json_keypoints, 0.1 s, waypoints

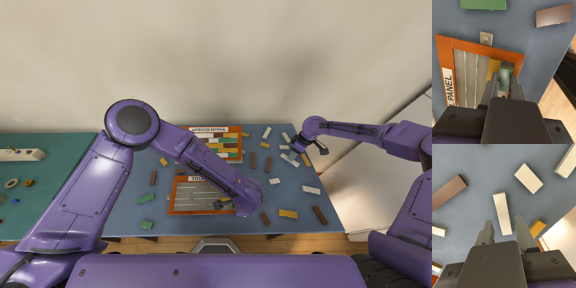R 539 -397 50, 0 0 -100, 71 -70 0, 40. L 296 -91 49, 14 0 -99, -99 -2 -14, 22. Base. Head 0 52. Camera 126 0 666, 62 0 -78, 0 -100 0
{"right": {"points": [539.1, -397.0, 169.9, 517.6, -375.5, 50.0, 560.5, -417.7, 49.8]}, "left": {"points": [279.2, -91.2, 167.3, 275.7, -91.2, 45.5, 317.3, -90.1, 51.6]}, "base": [0.0, 0.0, 0.000], "head": [0.001, 0.902]}

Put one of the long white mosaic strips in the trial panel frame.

{"right": {"points": [537.7, -396.2, 147.9, 515.6, -375.5, 27.9, 558.5, -417.6, 27.8]}, "left": {"points": [279.2, -93.3, 149.3, 279.8, -93.1, 28.1, 313.2, -92.2, 33.0]}, "head": [0.004, 0.900]}
